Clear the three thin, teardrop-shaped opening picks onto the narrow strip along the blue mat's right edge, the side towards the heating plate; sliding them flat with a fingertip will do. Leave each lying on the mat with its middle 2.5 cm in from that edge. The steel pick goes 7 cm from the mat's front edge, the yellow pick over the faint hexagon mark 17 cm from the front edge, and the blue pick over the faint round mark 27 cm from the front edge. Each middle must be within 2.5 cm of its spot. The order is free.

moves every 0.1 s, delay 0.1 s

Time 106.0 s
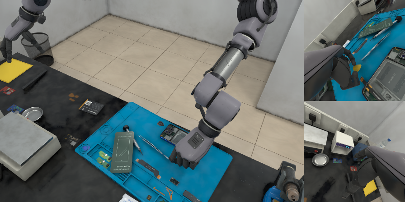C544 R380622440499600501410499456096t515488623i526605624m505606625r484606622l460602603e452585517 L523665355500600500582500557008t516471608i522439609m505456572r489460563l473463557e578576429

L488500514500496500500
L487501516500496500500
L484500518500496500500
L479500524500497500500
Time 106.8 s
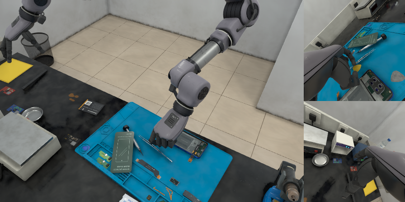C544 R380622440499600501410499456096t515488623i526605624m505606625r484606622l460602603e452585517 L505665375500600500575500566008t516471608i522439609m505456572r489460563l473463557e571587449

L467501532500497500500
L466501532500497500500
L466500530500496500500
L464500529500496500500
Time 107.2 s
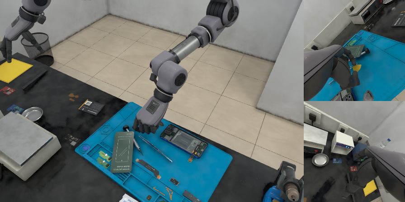C544 R380622440499600501410499456096t515488623i526605624m505606625r484606622l460602603e452585517 L490665389500600500571500570008t516471608i522439609m505456572r489460563l473463557e558592464

L462500526500496500500
L460500521500496500500
L458500516500497500500
L459501501500497500500i500502499
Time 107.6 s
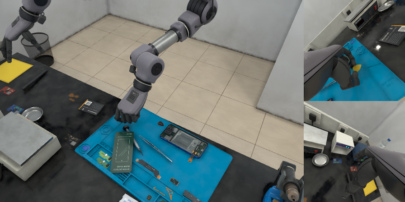C544 R380622441499600501410499456096t515488623i526605624m505606625r484606622l460602603e452585517 L472665399500600500567500574008t516471608i522439609m505456572r489460563l473463557e541594474

L462501485500496500500
L469502474500496500500
L476506473500496501500
L487512483500496501500i500501500
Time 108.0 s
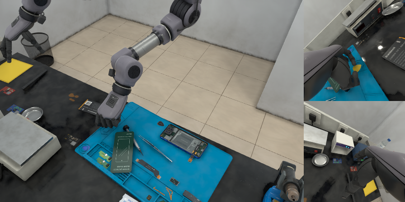C544 R380622440499600501410499456096t515488623i526605624m505606625r484606622l460602603e452585517 L458667390500600500562500578008t515471608i522439609m505456572r489460563l473463557e527593464

L495516493500497500500
L500513500500497500500
L500507500499496500500t500498500i500502499
hold
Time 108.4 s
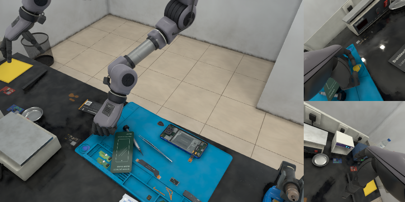C544 R381622440499600501410499456096t515488623i526605624m505606625r484606622l460602603e452585517 L457672388500600500558500581007t516470608i522440609m505456572r489460563l473463557e523593461

Li500501500
hold
Li500499501m500500503r500500503l500500502
Lt500498500
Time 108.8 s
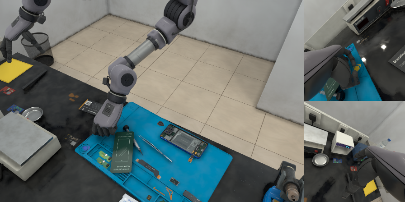C544 R380622440499600501410499456096t515488623i526605624m505606625r484606622l460602603e452585517 L457672388500600500558500582005t516469608i522441609m505456572r489460564l473463558e523593461

Lr500500502
L500500500t500502500i500496500
L500498500t500506500i501491500
L500492500t500511501i501489500
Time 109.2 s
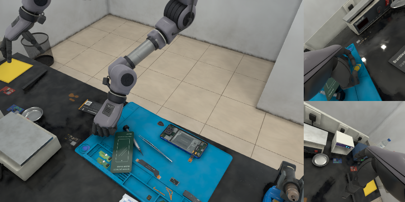C544 R380622441499600501410499456096t515488623i526605624m505606625r484606622l460602603e452585517 L457672388500600500558500582009t515470608i522436609m505456574r489460566l473463559e523593461

L501480500t500507500i501494500
L507472501t500503500
L524479504
L541489507501501500500
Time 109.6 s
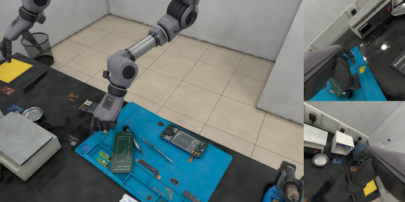C544 R380622440499600501410499456096t515488623i526605624m505606625r484606622l460602603e452585517 L461662389500600499558501582019t515477608i523430609m505456574r489460566l473463559e530594466

L548497508
L548499507500501500500
L547500507
L548501507500501500500
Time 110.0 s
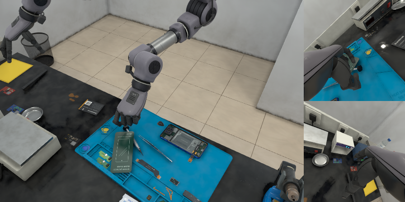C544 R380622441499600501410500456096t515488623i526605624m505606625r484606622l460602603e452585517 L482661392500600500559500581019t515477609i523430609m505456574r489460566l473463559e549593470

L549501507
L547502507500501500500
L544505507
L538511506
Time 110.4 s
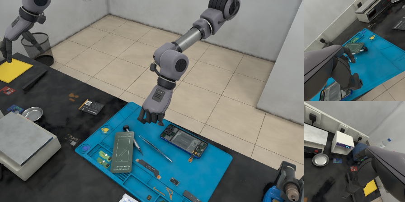C544 R380622441499600501410500456096t515488623i526605624m505606625r484606622l460602603e452585517 L503662395500600500560500580019t515477609i523430609m505456574r489460566l473463559e570588471

L521518504
L505520501
L499512500
L500503500
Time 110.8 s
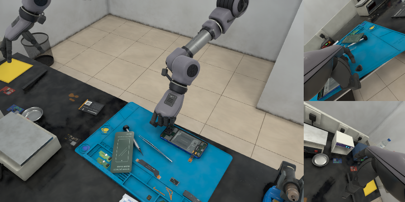C544 R380622441499600501410499456096t515488623i526605624m505606625r484606622l460602603e452585517 L508669396499600500560501580019t515477609i523430609m505456574r489460566l473463559e572587471

hold
hold
hold
hold
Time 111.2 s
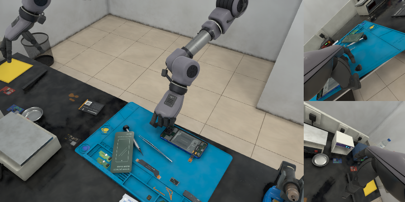C544 R380622441499600501410499456096t515488623i526605624m505606625r484606622l460602603e452585517 L508669396500600500560500580019t515477609i523430609m505456574r489460566l473463559e572587471

L496504501500505500500
L493508502500508499500
L494508501500505500500
L498506500500502500500
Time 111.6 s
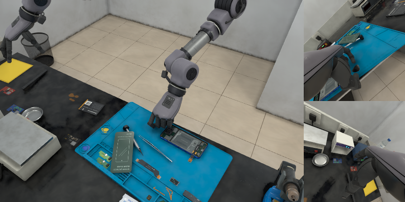C544 R380622441499600501410499456096t515488623i526605624m505606625r484606622l460602603e452585517 L506672397500600500566500575019t515477609i523430609m505456574r489460566l473463559e570588470

L501504501
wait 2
L501503501t500499501i500501501
L501504500t500495500i500505500
Lt500492500i499508500
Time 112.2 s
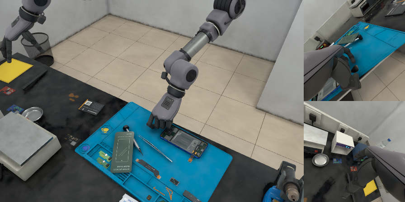C544 R380622440499600501410499456096t515488623i526605624m505606625r484606622l460602603e452585517 L506672397500600500566500575018t516477608i523431609m505456574r489460566l473463559e570588470

Lt500490500i500505500
Li500504501
Lt500499501i500500501
Lt500505500i500501500m500500499r500500499l500500499
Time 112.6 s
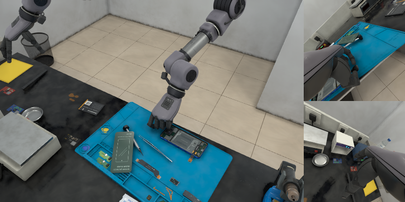C544 R380622440499600501410499456096t515488623i526605624m505606625r484606622l460602603e452585517 L506672397500600500566500575008t516469608i522436609m505456574r489460566l473463559e569588470

Lt500504500i500502500m500500498r500500498
Ll500500498
Lm500500498
hold
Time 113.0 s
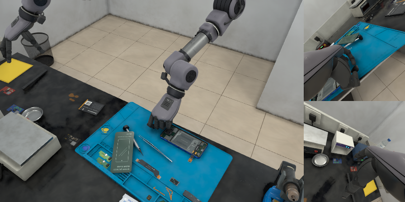C544 R380622440499600501410499456096t515488623i526605624m505606625r484606622l460602603e452585517 L506672396500600499566501575010t516472607i522438609m505456572r489460564l473463558e569588470

hold
L501500501500500500500
hold
Li500501500r500500499
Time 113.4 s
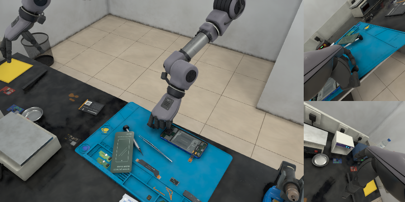C544 R380622441499600501410499456096t515488623i526605624m505606625r484606622l460602603e452585517 L506672397500600499566501575011t516473608i522438609m505456572r489460564l473463557e569588470

L500501500
Lt500499500i500501500
Lt500497500i500503499m500500498r500499498l500499499
Lm500500497r500499497l500499498
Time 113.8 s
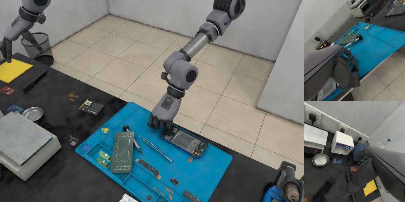C544 R380622440499600501410499456096t515488623i526605624m505606625r484606622l460602603e452585517 L506672396500600499566501575010t516473608i522439609m505456571r489460563l473463557e569588470

Lt500497500m500500497l500500498
Lt500499501i500497501m500501500r500501500l500501500
Lt500498501m500500506r500501505l500501504
Lt500498501
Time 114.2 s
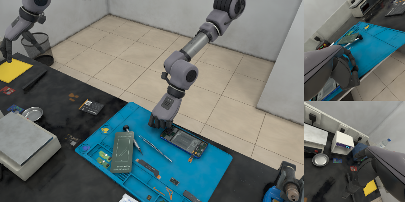C544 R381622441499600501410499456096t515488623i526605624m505606625r484606622l460602603e452585517 L506672397500600500566500575008t516471608i522439609m505457571r489460562l473463557e569588470

Lt500497501i500499501
hold
L500500500
Lt500498501
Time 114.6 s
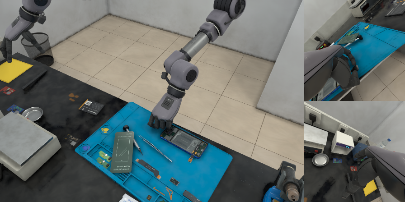C544 R380622441499600501410499456096t515488623i526605624m505606625r484606622l460602603e452585517 L506672397500600500566500575007t516469608i522438610m505456575r489460566l473463559e570588470

hold
hold
hold
L499499499i500501500
L499496499501500500500t500499500m500500499
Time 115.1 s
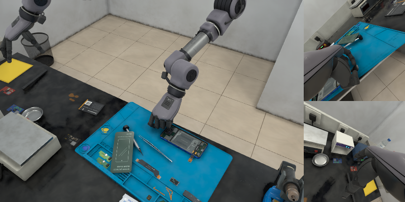C544 R380622441499600501410499456096t515488623i526605624m505606625r484606622l460602603e452585517 L506672397500600500566500575006t516468609i522438610m505456575r489460566l473463559e570588470

L499493500i500502499m500500498r500500499l500500499
L500491500m500500498r500500498l500499498
Li500501500m500500501r500500501l500499500
L500498500m500500501r500500501
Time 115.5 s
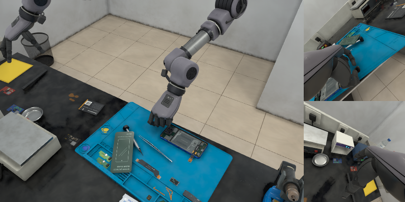C544 R380622441499600501410499456096t515488623i526605624m505606625r484606622l460602603e452585517 L506669397500600500566500575004t516467608i522440609m505456573r489460565l473462558e571588470

Lt500499499m500500499r500500499l500501500
Lt499500500m500500501r500500501l500501501
L501500500t499502500i500498500m500500501r500500501
L504501498t500506500i501494500
L506502497t500509501i501491500
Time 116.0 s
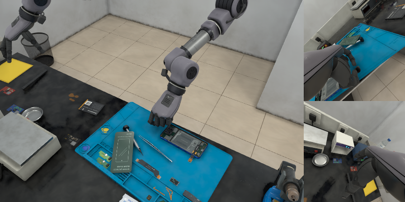C544 R380622441499600501410499456096t515488623i526605624m505606625r484606622l460602603e452585517 L506669397500600500566500575005t515467608i522440609m505456574r489460566l473463560e571587470

L505501498
Lt500504500
hold
hold
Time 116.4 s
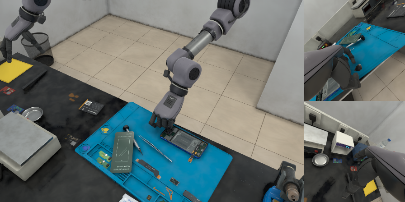C544 R380622441499600501410499456096t515488623i526605624m505606625r484606622l460602603e452585517 L508669396500600500566500575018t515476609i523431609m505456574r489460566l473463560e573587469

hold
L496504501499502500500
L492507502499504499500
L494508502
L498507501
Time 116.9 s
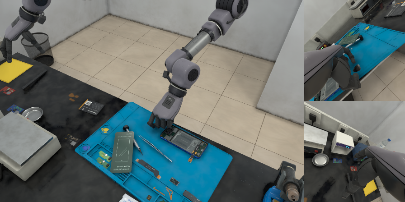C544 R380622441499600501410499456096t515488623i526605624m505606625r484606622l460602603e452585517 L506671396501600499569500573018t515476608i523431609m505456574r489460566l473463560e570588469

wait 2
Lt500501501i500500501
hold
Lt500499501i500501501
L501503501t500495500i499504500
L501504501
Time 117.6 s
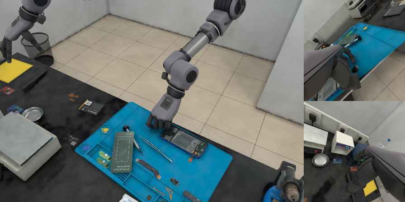C544 R380622440499600501410499456096t515488623i526605624m505606625r484606622l460602603e452585517 L506672396500600499569500572018t515477608i523431609m505456574r489460566l473463560e570588469

Li499505500
L501504501
Li499504501
Li499504501
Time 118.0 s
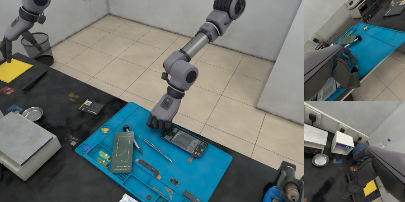C544 R380622440499600501410499456096t515488623i526605624m505606625r484606622l460602603e452585517 L506672396500600499569500572013t515473608i523435609m505456574r489460566l473463560e569588469

Lt500498501
Lt500497500i500503500
Lt500496500
hold
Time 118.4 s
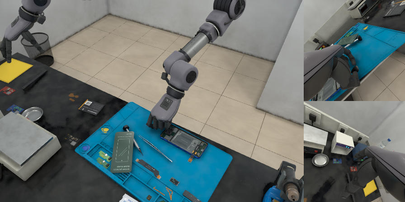C544 R380622440499600501410499456096t515488623i526605624m505606625r484606622l460602603e452585517 L505672396500600499569501572009t515471608i522438609m505456574r489460566l473463560e569588469

Lt500499501i500500501
Lt500501500i500501500m500500499r500500499l500500499
L502503502m500500498r500500498l500499498
L502500502
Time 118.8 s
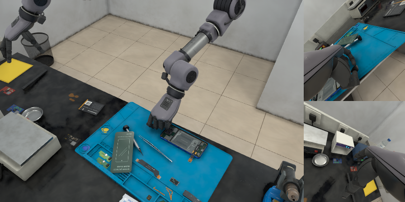C544 R380622440499600501410499456096t515488623i526605624m505606625r484606622l460602603e452585517 L506672396500600499569500572008t515470607i522438609m505456574r489460566l473463559e569588469

L502495502m500500498
L501491500t500499500i500501500r500500499l500500499
L500490499i500501500
L500494500t500498501i500500501m500500503r500500502l500501502
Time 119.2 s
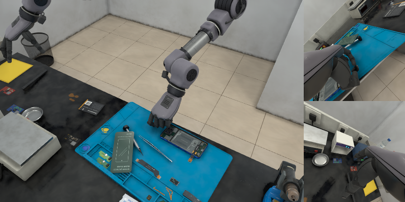C544 R380622441499600501410499456096t515488623i526605624m505606625r484606622l460602603e452585517 L506670397501600499569500573008t515470608i522439609m505456572r489460564l473462557e571588470

Lm500500502
Lt500499500i500501500m500500501r500500501l500500501
L500500500i500499500m500500501r500500501l500500501
L503500498t500504500i500495500
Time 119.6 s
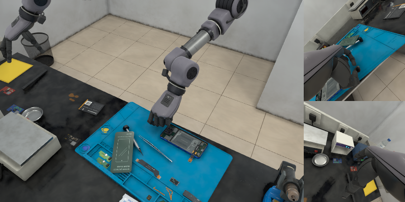C544 R380622440499600501410499456096t515488623i526605624m505606625r484606622l460602603e452585517 L506669397501600500569500573006t515469608i522440610m505456574r489460566l473463559e571587470

L506501496t500508501i501491500
L505501497501501501500
Lt500504500
L500500500500500500500
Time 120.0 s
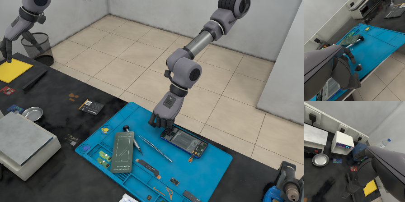C544 R381622440499600501410499456096t515488623i526605624m505606625r484606622l460602603e452585517 L508669396500600500570500572018t515476609i523431610m505456575r489460566l473463560e573587468

L500500500
hold
hold
L496504501500502500500
L493508502500504500500
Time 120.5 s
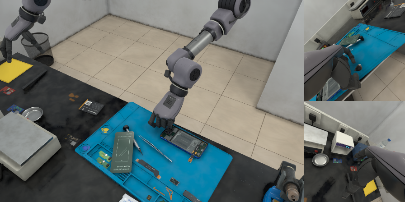C544 R380622440499600501410499456096t515488623i526605624m505606625r484606622l460602603e452585517 L508669396500600500570500572018t515476608i523431610m505456575r489460566l473463560e572587468

L494508502
L498506501500501500500
L500504500
hold
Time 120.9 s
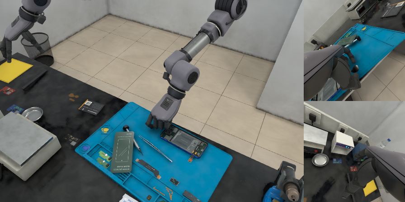C544 R380622441499600501410499456096t515488623i526605624m505606625r484606622l460602603e452585517 L506672396500600500572500569018t515476608i523431609m505456575r489460566l473463560e570588468

hold
L501503500t500497500i500503500
Lt500495500i499504500
hold
L501503501i500504501
Li500504501
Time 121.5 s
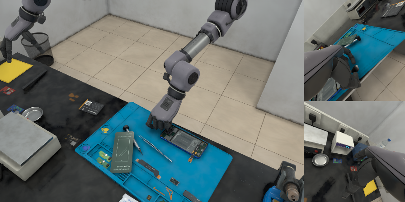C544 R380622440499600501410499456096t515488623i526605624m505606625r484606622l460602603e452585517 L506672396500600500572500569013t515473608i523434609m505456575r489460566l473463560e570588468

Li500504501
Lt500498500i499505500
Lt500497500
hold
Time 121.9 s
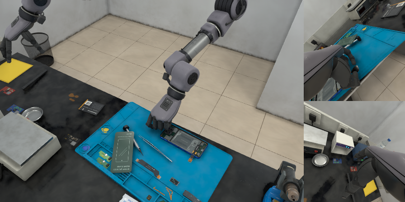C544 R380622440499600501410499456096t515488623i526605624m505606625r484606622l460602603e452585517 L505672396500600500572501569009t515471608i522438609m505456575r489460566l473463560e570588468

Lt500502501i500500501
Lt500501500i500501500m500500498r500500499l500500498
Lm500500497r500500497
Lt500499500i500502500m500500497l500500498
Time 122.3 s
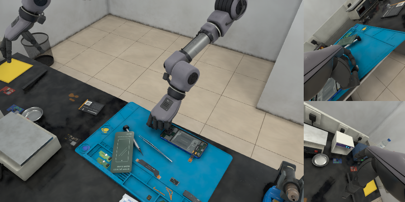C544 R380622440499600501410499456096t515488623i526605624m505606625r484606622l460602603e452585517 L505672396500600500572500569008t516471608i522439609m505456573r489460566l473463559e570588468

Lm500500498r500500498l500499498
Lm500500498r500500498
Lt500498500r500499498l500499498
Li500503499m500500498
L502504502
